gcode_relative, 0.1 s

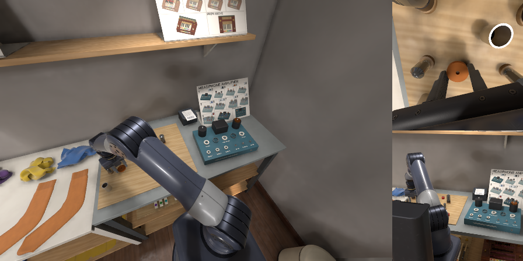R 519 374 884, 0 1 -100, 40 -92 -1, 40. Base. Camera 17 125 1566, 65 -26 -72, -37 -93 0

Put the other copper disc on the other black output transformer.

G91 G1 X-1.5 Y-8.5 Z17.2 A0.0 B0.0 C0.0 S31.6
